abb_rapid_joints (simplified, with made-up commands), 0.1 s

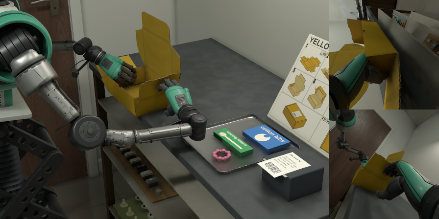R joints 30 31 -10 64 130 -93 -93, 488 -192 895, 4 87 -49, 3 49 87, 63, tips 15 8 124, 21 85 125, 4 86 125, -13 86 122, -27 89 109. L joints 17 49 -34 120 46 -37 -63, 490 112 841, 75 1 -66, -1 100 0, 0, tips 14 -37 124, 20 -48 125, 4 -50 124, -12 -50 120, -28 -49 109. Torso joints 250. Base. Camera -191 -1657 1679, 37 81 -45, 90 -44 -3
T_ROB_R: MoveAbsJ [29.9,30.8,-9.6,64.0,129.5,-93.0,-93.3], v10, fine, tool0;
T_ROB_R: g_MoveTo 63.0;
T_ROB_R: Set_thumb [14.6,7.7,124.1];
T_ROB_R: Set_index [20.9,85.4,125.1];
T_ROB_R: Set_middle [4.3,85.8,124.8];
T_ROB_R: Set_ring [-12.5,86.0,121.7];
T_ROB_R: Set_little [-27.5,88.7,109.4];
T_ROB_L: MoveAbsJ [16.6,48.5,-33.7,119.9,46.2,-37.0,-62.8], v10, fine, tool0;
T_ROB_L: g_MoveTo 0.0;
T_ROB_L: Set_thumb [14.0,-36.6,124.4];
T_ROB_L: Set_index [20.1,-48.3,124.9];
T_ROB_L: Set_middle [3.6,-49.7,123.9];
T_ROB_L: Set_ring [-12.0,-50.4,120.2];
T_ROB_L: Set_little [-28.0,-48.8,109.1];
Set_torso [250.2];
Set_base [0.0,0.0,0.0];

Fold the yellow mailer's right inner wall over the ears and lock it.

T_ROB_R: MoveAbsJ [31.3,29.6,-10.8,62.8,129.1,-93.9,-93.1], v60, fine, tool0;
T_ROB_R: g_MoveTo 63.4;
T_ROB_R: Set_thumb [14.7,8.0,124.1];
T_ROB_R: Set_index [20.9,85.5,125.1];
T_ROB_R: Set_middle [4.3,85.6,124.9];
T_ROB_R: Set_ring [-12.5,85.7,121.7];
T_ROB_R: Set_little [-28.0,89.4,109.0];
T_ROB_L: MoveAbsJ [15.6,48.3,-34.2,118.6,45.1,-34.6,-64.2], v80, fine, tool0;
T_ROB_L: Set_thumb [17.8,-65.2,111.7];
T_ROB_L: Set_index [19.1,-33.9,117.8];
T_ROB_L: Set_middle [4.1,-46.1,121.9];
T_ROB_L: Set_ring [-12.0,-49.9,120.0];
T_ROB_L: Set_little [-27.2,-47.5,108.5];
Set_base [0.1,0.0,0.0];
